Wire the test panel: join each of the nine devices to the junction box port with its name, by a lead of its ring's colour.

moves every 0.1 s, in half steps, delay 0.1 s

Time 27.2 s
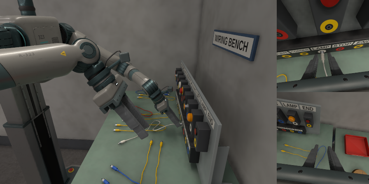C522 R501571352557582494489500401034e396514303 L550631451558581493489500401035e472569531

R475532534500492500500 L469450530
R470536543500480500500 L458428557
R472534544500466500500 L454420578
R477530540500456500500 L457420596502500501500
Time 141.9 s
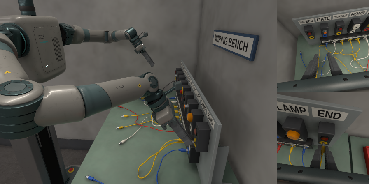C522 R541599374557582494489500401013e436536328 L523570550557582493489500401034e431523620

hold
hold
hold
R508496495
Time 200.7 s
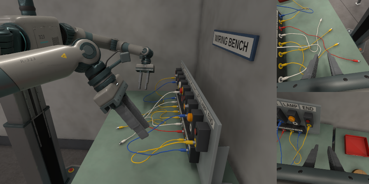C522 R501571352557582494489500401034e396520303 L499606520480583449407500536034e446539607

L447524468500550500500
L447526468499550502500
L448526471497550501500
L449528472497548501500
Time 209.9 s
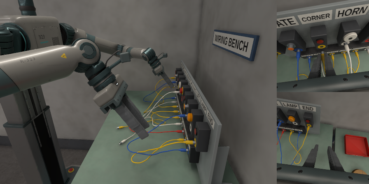C522 R501571351557582494489500401034e396520303 L553600516559581494489500401012e461548588

hold
L510498499
L518498498
L524496496
L524496496
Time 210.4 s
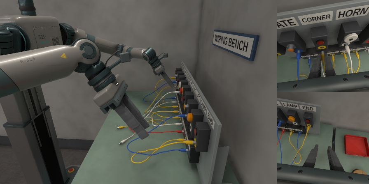C522 R501571351557582494489500401034e396520303 L555600516558581494489500401012e462548586

L524498496
L525498497
L530498498e516494482
L533498497
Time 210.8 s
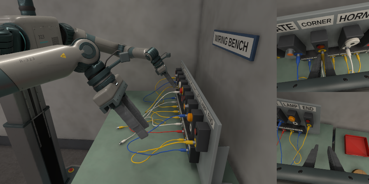C522 R501570352557582494489500401034e396520304 L558600516558582494489500401012e464548584

L527498499
hold
hold
hold
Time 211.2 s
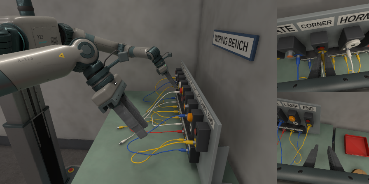C522 R501570352557582494489500401034e396521304 L558600515556583494489501401012e465547583

L512498500
L499498502
L496498502
hold
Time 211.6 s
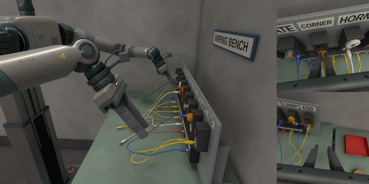C522 R501571351557582494489500401034e396521304 L558600515557582494489501401012e464547584

L497498501
hold
hold
hold
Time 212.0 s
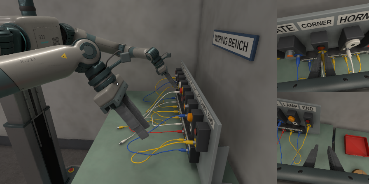C522 R501571351557582494489500401034e396521303 L558600515558581494489500401012e464547585

L497498501498500499522
hold
hold
L497498501500500500500
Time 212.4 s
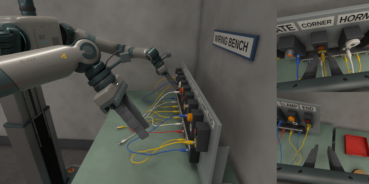C522 R501571351557582494489500401034e396521303 L558600515559581494489500401034e463547585

R495502518 L488486504
R491508547500496500500e526502507 L472466510
R487516582500488500500 L453444524
R482520612500474500500 L436430540
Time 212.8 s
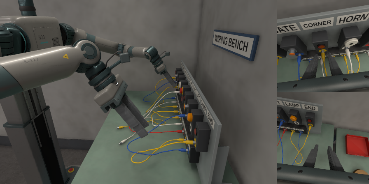C522 R501572358557582495491500400034e399521304 L554595517559581494489500401034e462546588

R479524632500462500500 L425426556
R477526638500456500500 L420428567501500503500e450450573
R476528640500454500500 L421434577
R476528640501454498500 L422438583
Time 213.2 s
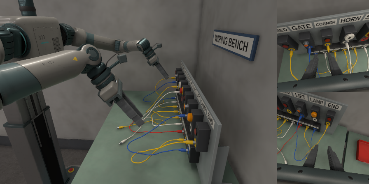C522 R497577380557582508515500401034e407525308 L542583527558581494489500401034e454538601

R476532640501452498500 L423444589
R476530640501452498500 L427448591501500503500
R476530640502454501500 L431454588
R474530638502454501500e572530547 L440462581
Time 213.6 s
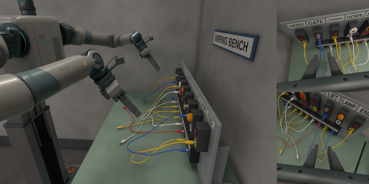C522 R493582404553582524542500409034e417531314 L529574542558581494489500401034e440529614

R476530637500454500500 L455472562
R474532636501452498500 L474484533499500502500
R472532635501452498500
R473534633503454499500
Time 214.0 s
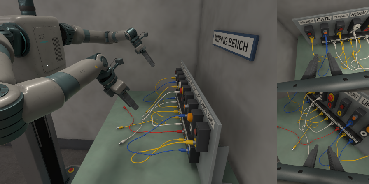C522 R489588428544582537565499424034e430537323 L524571550557582494489500401034e431525620

R473534633502454501500e575528572 L498498499
R470534633502454501500e573526578
R470534633500454500500e573524583
R470534631501454498500e568524587
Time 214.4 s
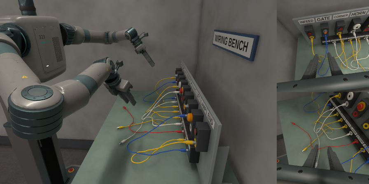C522 R485594451532582548583500445034e443542337 L524571550557582494489500401034e431525620

R470538631501454498500
R471538629503454499500
R471538629502454501500
R470540626500454500500
